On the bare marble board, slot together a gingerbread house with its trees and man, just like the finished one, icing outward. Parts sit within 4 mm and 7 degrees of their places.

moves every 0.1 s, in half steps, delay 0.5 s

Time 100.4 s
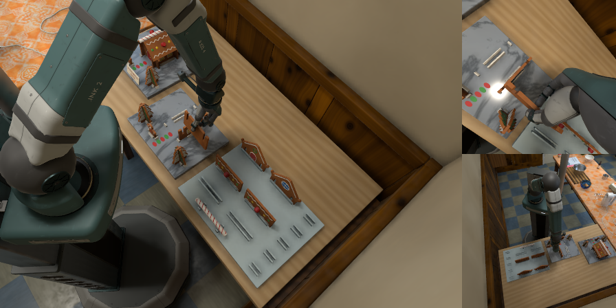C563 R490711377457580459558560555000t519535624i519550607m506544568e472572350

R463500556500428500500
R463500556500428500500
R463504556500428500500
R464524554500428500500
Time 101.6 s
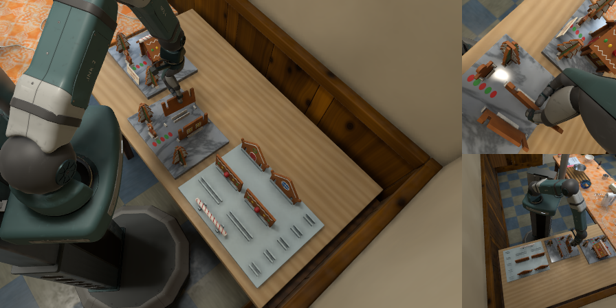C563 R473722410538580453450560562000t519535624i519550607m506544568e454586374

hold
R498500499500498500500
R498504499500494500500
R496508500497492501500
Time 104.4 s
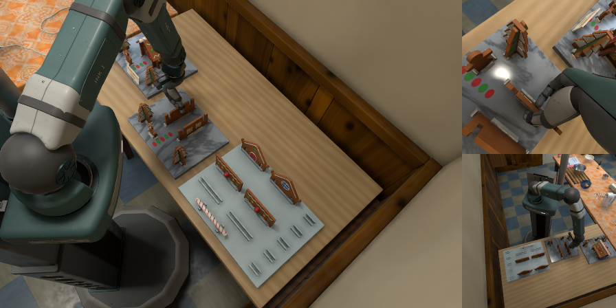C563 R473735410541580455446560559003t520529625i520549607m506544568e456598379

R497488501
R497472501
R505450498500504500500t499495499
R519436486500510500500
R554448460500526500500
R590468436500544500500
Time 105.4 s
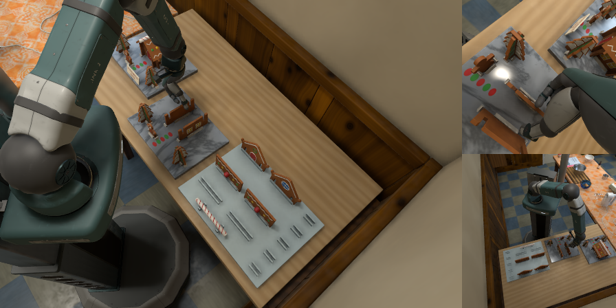C563 R475726409539580454448560560023t516508624i520549607m506544568e455591376

R620486412500560500500
R620486412500560500500
R618486411500558500500
R619486410500558500500
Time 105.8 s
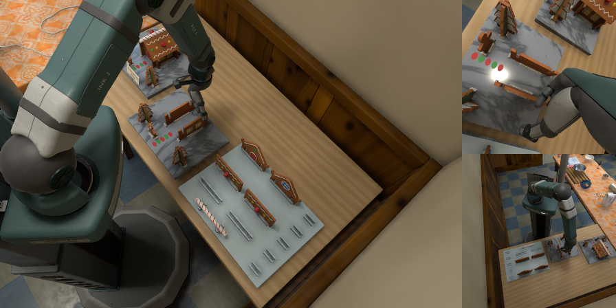C563 R495721393520580443474560576024t516508624i520549607m506544568e469586365

R619486410500556500500
R619486410500554500500
R614486412500552500500
R610486415501550498500
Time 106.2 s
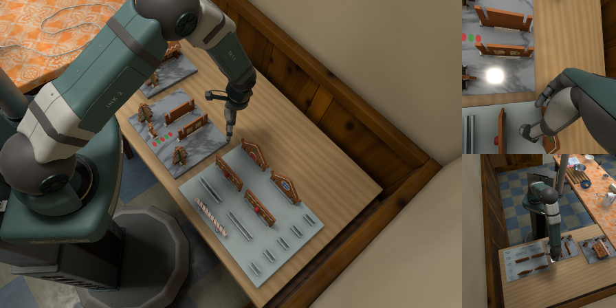C563 R516718377497580440504560580023t516508624i520549607m506544568e484586351

R597492426501542498500
R576500439501532498500
R549510462500520500500
R523518482
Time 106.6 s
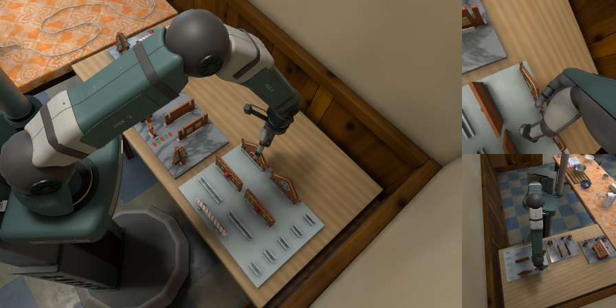C563 R543715356469580448540561569023t516508624i520549607m506544568e496590337

R507514494501502498500
R502506501
hold
hold
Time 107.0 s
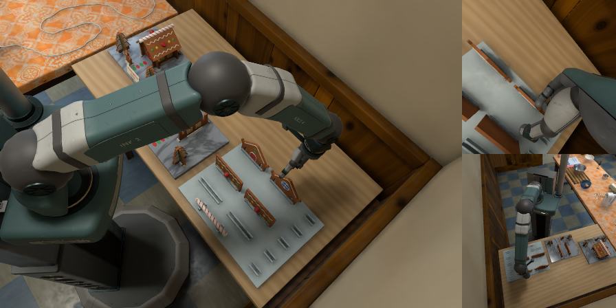C563 R562713341455580460559560553023t516508624i520549607m506544568e504599326

hold
Rt500514500
hold
hold
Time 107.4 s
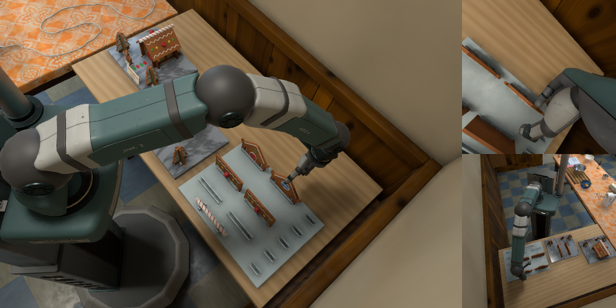C563 R565716338454580462562560551023t516508624i520549607m506544568e506602324

Rt500505500
Rt500503500
hold
hold
Rt500499500
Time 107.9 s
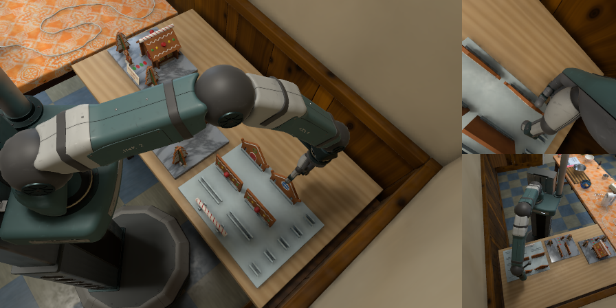C563 R565716339454580462562560551014t516518624i520549607m506544568e506602324

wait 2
R499512502t500498500
R500524504500498500500t500498500
R502538505t500498500
R503546503
R502542501
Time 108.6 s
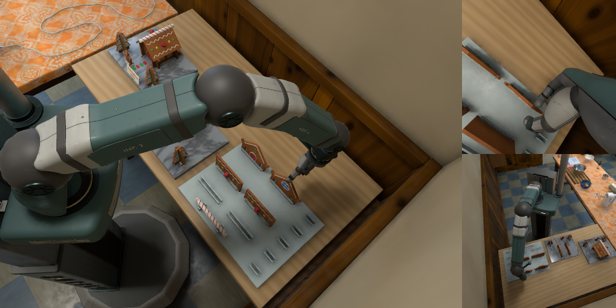C563 R565716339454580462562560551009t516523624i520549607m506544568e506602324

R502530501
R502516501t501500500
hold
R500500500
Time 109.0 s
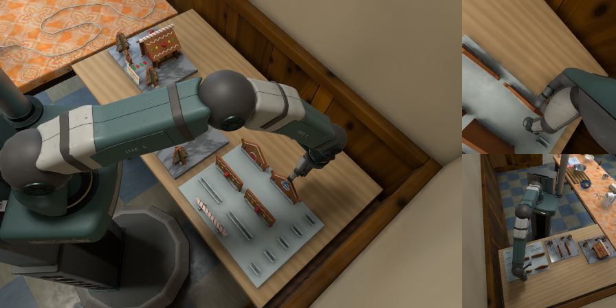C563 R566721339454580461561560551011t515521624i520549607m506544568e507606325

hold
Rt500498500
Rt502505500
hold
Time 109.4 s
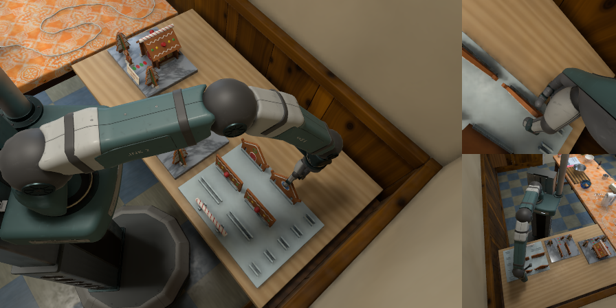C563 R566727340454580461561560551011t516520624i520549607m506544568e508612325

hold
Rt501505500
Rt501505500
Rt501505500
Rt501505500
Rt501505499
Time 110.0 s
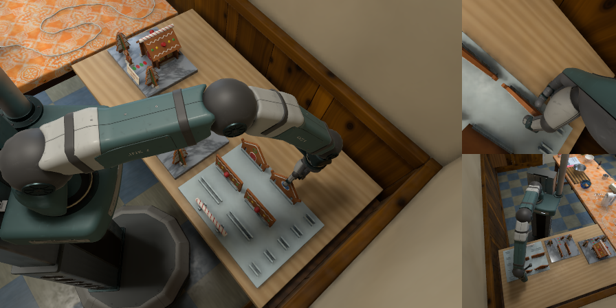C563 R566727340454580461561560551008t518524624i520549607m506544568e508611325

Rt501505499
Rt501505499
Rt501505499
Rt501505499
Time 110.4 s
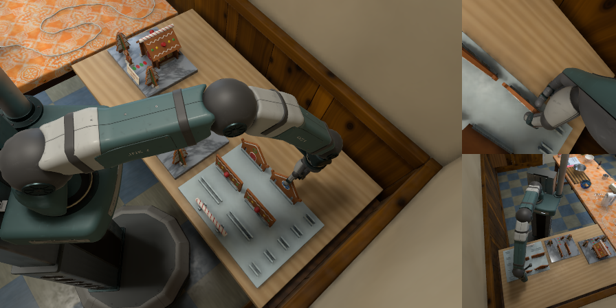C563 R566727340454580461561560551002t519529624i520549607m506544568e508611325

hold
R500496500
R500486500
R500466500
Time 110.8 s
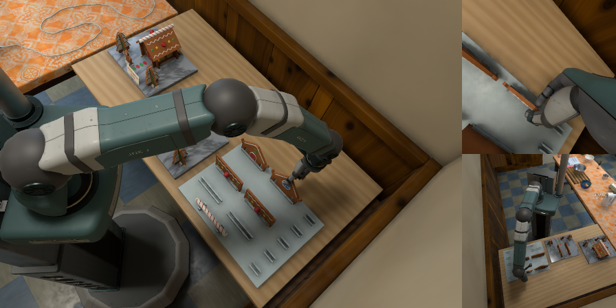C563 R566727340454580461561560551000t520534624i520549607m506544568e508611325

R500444500
R500414500
R498392504499496502500
R481388518499478502500
R461400536499458502500
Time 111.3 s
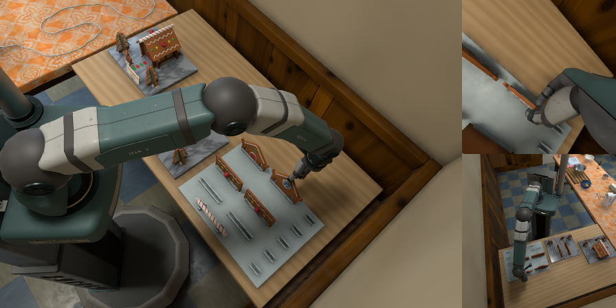C563 R566725340454580461561560551000t520535623i519550607m506544568e508611325

R443430552498442504500
R435460561498430506500
R429486563498426506500
R430498562500426504500
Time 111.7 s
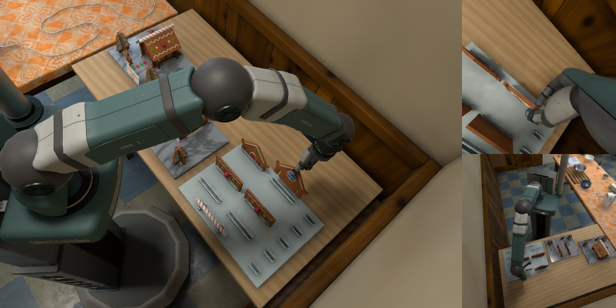C563 R566706340455580460560560553000t520535623i519550607m506544568e504599325

R429506559500426504500
R430510557500426504500
R430510557500426504500
R431510555500426504500
